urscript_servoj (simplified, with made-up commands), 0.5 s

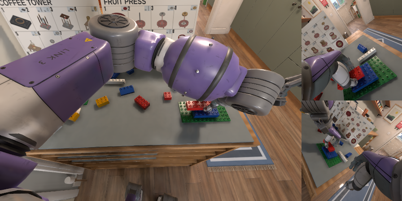R joints 54 82 -17 111 100 -68 -21, 449 -327 161, 0 0 -100, 72 70 0, 41, tips 15 19 124, 24 75 125, 7 75 125, -10 41 66. L joints 112 -1 -97 101 52 -103 118, 446 -112 68, 0 0 -100, -95 -30 0, 26, tips 15 -25 124, 24 -67 125, 6 -67 125, -10 -43 55. Torso joints 424. Base. Head 15 55. Camera 159 19 434, 55 15 -82, 26 -96 0
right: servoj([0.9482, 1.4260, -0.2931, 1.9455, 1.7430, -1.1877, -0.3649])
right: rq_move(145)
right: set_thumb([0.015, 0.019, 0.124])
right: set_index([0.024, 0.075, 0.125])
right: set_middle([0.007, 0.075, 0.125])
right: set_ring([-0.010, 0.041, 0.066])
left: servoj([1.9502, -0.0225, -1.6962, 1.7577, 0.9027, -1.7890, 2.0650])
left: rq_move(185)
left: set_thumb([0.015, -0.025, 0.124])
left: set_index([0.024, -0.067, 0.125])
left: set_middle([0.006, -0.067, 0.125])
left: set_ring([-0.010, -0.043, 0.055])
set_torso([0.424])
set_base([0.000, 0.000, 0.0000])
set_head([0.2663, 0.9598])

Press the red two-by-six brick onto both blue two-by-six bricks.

right: servoj([0.9495, 1.4244, -0.2935, 1.9449, 1.7420, -1.1892, -0.3645])
right: rq_move(144)
right: set_thumb([0.015, 0.018, 0.124])
left: servoj([1.9277, -0.0216, -1.7165, 1.7513, 0.8778, -1.7743, 2.0716])
left: rq_move(225)
left: set_thumb([0.017, -0.043, 0.119])
left: set_index([0.022, -0.057, 0.123])
left: set_middle([0.006, -0.059, 0.122])
set_base([0.000, 0.000, -0.0001])
